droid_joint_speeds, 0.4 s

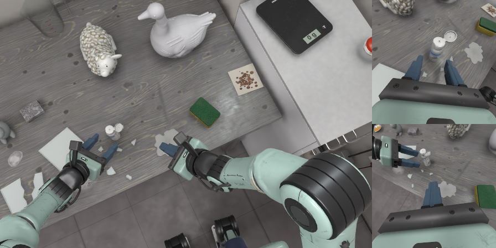R joints -37 33 -23 134 160 31 -5, 366 19 142, 57 46 -68, 63 -78 0, 0. L joints 19 43 -1 104 89 32 24, 458 188 56, 53 -56 -64, -73 -69 0, 55. Torso joints 290. Camera 199 24 1018, 23 -9 -97, -34 -94 0

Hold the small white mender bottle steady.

[0.00, 0.00, 0.00, 0.00, 0.00, 0.00, 0.00, 1.00, -0.06, 0.21, 0.04, -0.21, 0.06, -0.07, -0.01, 0.47, 0.000]
